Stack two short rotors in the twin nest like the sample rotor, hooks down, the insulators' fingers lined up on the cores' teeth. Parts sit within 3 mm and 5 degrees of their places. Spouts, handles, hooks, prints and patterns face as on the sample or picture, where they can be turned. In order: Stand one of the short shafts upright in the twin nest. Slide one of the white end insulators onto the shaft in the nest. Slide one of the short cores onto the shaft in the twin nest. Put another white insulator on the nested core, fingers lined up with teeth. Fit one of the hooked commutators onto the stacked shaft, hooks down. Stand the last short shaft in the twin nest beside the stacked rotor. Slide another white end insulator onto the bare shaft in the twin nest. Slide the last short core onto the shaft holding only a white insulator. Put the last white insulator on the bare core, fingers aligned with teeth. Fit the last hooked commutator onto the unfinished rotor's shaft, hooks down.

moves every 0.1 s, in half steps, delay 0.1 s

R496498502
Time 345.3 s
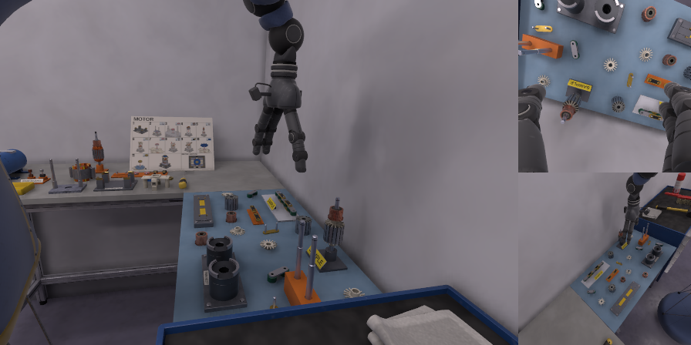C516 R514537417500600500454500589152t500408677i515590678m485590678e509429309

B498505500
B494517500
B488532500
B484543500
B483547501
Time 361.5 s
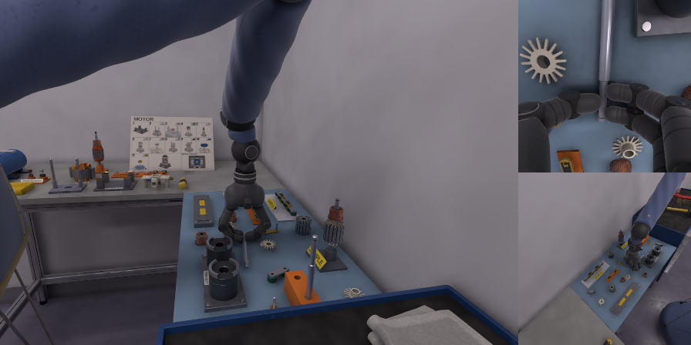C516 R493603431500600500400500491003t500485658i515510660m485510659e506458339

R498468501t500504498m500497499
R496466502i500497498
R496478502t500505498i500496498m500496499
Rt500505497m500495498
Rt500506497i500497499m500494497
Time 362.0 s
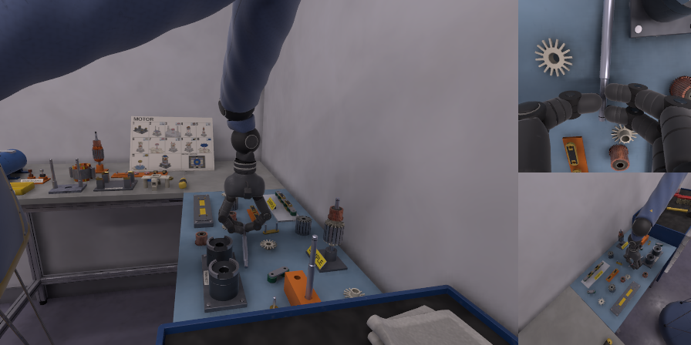C516 R493596431500600500400500491001t500486658i515508659m485511661e505455337

Rt500506497i500497499m500493496
Rm500492496
Rt500507496i500498499m500491495
Ri500498499m500490495
R497498499t500508496i500498499
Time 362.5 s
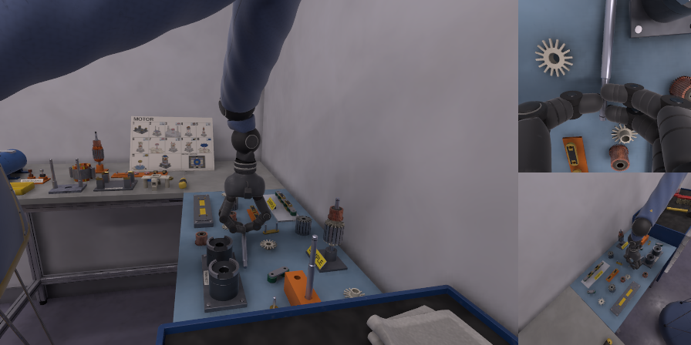C516 R493597431500600500400500491000t500487659i515504657m485511661e505455337

hold
Rt500509495i500498499m500488493
hold
hold
R494504505500496500500
R487510511500492500500
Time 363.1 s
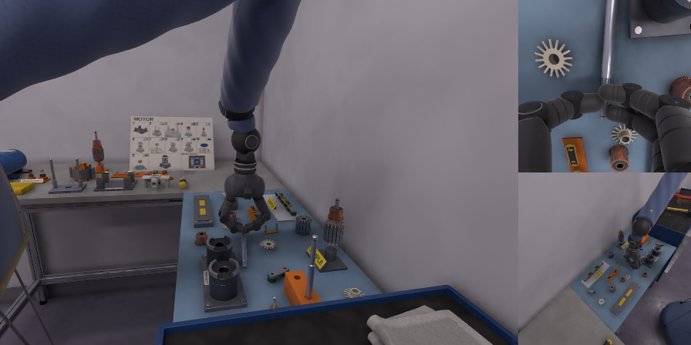C516 R493597431500600500401500490000t500487659i515502657m485512662e505456337

R484516512500492500500t500509495i500498500m500486493
R483516515500492500500e500508522
R483514515500490500500
R483512515499490498500
R481512516502490499500t500509495i500498499m500485491
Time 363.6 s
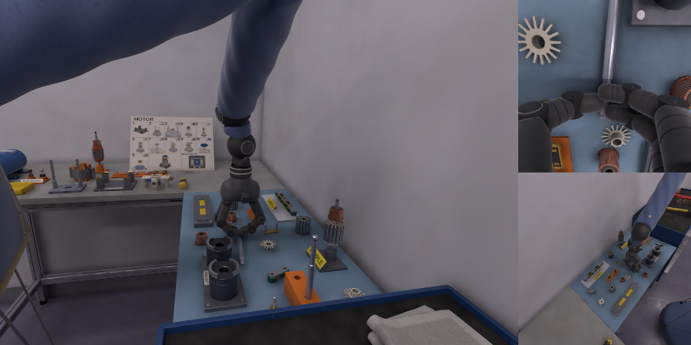C516 R489602435500600500402500481000t500488659i515501657m485512663e504457344

R481510516502490499500
R481510516500492500500
R483512515500492500500
R487512511i500499501m500484490
Rt500510495i500498501m500487493
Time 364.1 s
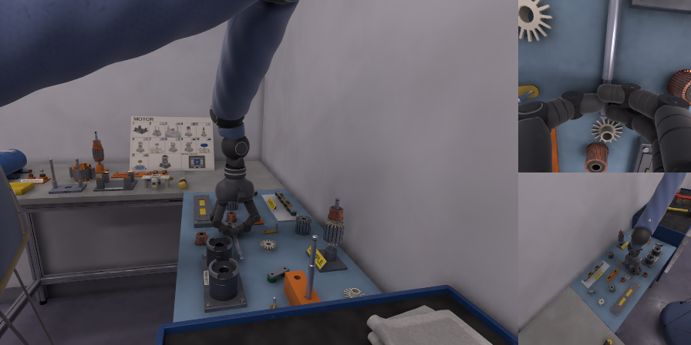C516 R486603438501600500403501474000t500488658i515501656m485512663e504458348

R494512501
hold
Rt500508496i500499500m500490494
R494510501t500503499m500496498
R494506501t500499500i500501500m500501500
R494502501t500498500i500502500m500502500
R496498500t500496500i500504500m500504500
R496490497t500495500i500506501m500505500
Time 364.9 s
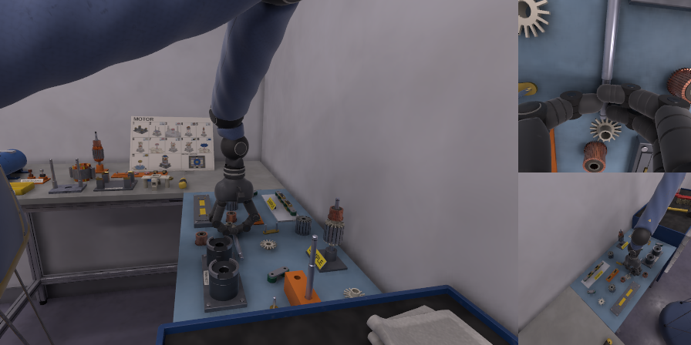C516 R486603438500600500403500474000t500486658i515501654m485514663e504458348

R498480492t500488501i500521504m500511499
R504474476t500491501i500520504m500509498
R509474460i500515503e499482458
R512482447i500506502
R512490447i500502501
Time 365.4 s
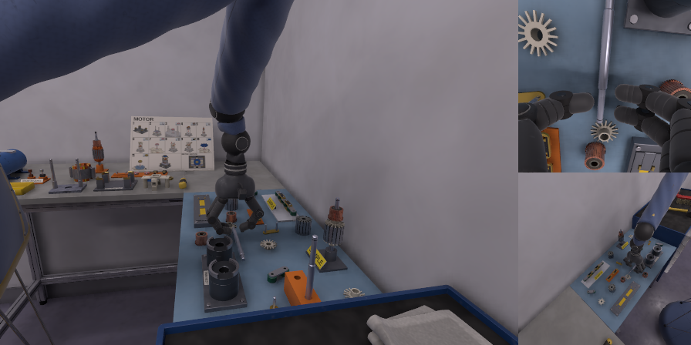C516 R488598430500600501403500474026t500475659i515522659m485524661e503454339

R511494459
R506494472498500501500
R500496487
Rm500499500
hold
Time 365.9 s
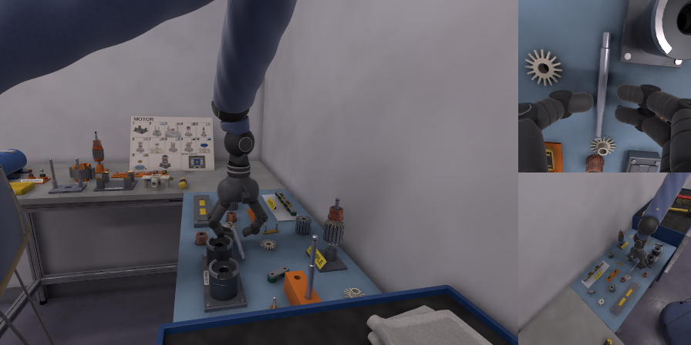C516 R489597424500600500403500474026t500475659i515523660m485524661e504454332

hold
hold
R500506500
R502516499500502500500
R502524499500504500500
R500526500500504500500e507518510
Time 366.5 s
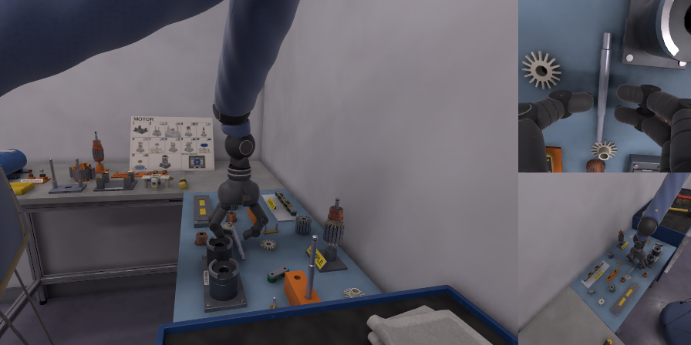C516 R490600423500600500403500476026t500475659i515523660m485523660e505456332

R498522501
R496514502
R496506502
hold
Rm500501500
hold
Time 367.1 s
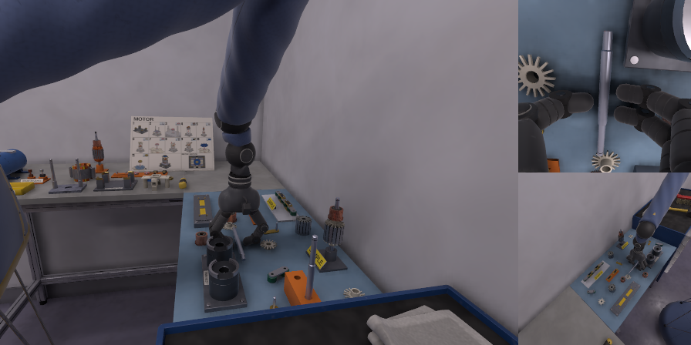C516 R490604424500600500403500477026t500475658i515523660m485523660e506458334

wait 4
Rt500505500i500496500m500495500
hold
Ri500496500
Rt500503500i500496500m500495500
Ri500496500m500495500
Rt500503500i500496500
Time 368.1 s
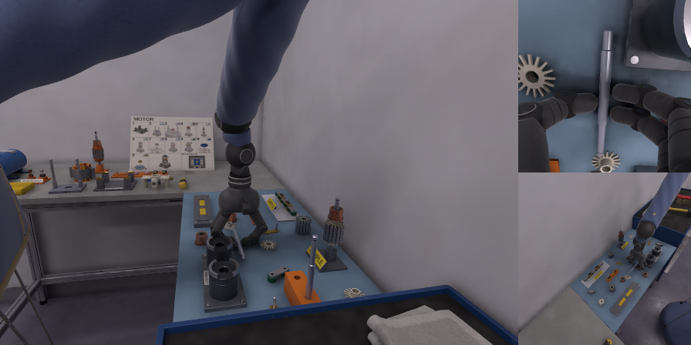C516 R490604424500600500403500477013t500481658i515517660m485516660e506458334

R498500501t500503500i500496500m500495500
Rt500504500i500496500m500495500
Rt500499500i500496500m500500501
Rt500499500i500501500m500500499
Rt500502499i500499499m500498499
Rt500505498i500498499m500497499
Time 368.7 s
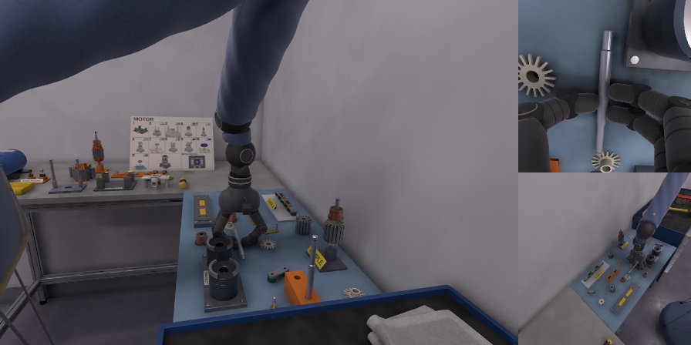C516 R490604424500600500403500477009t500482658i515513660m485513660e506458334

Rt500506497i500496498m500496498
hold
Rt500505498m500495498
hold
Ri500496499
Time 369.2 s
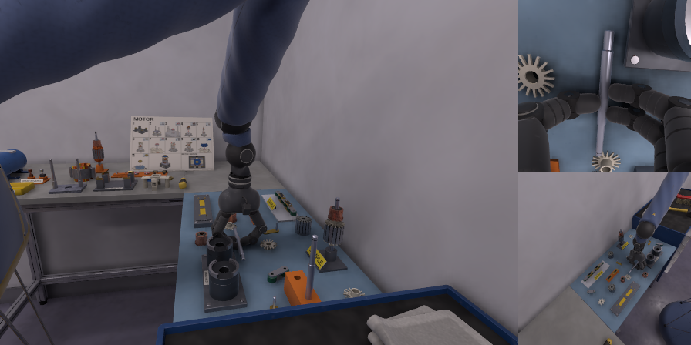C516 R490604424500600500403500477007t500484658i515513659m485512659e506458334

hold
hold
hold
R498490501
R498482501
R496476502
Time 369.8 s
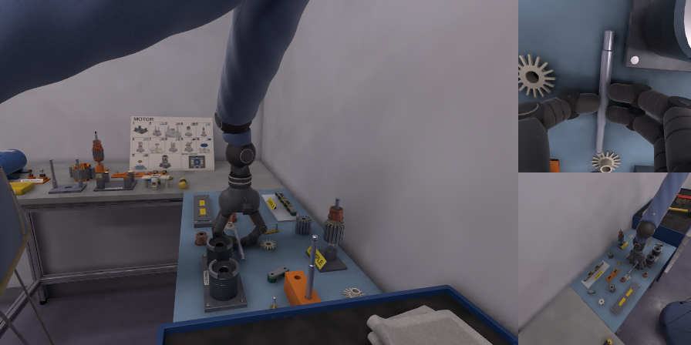C516 R490603424500600500403500477005t500484658i515512659m485512659e506457333

R496474500
R498470501t500506497i500496498m500495498
R498468501
R498476501
hold
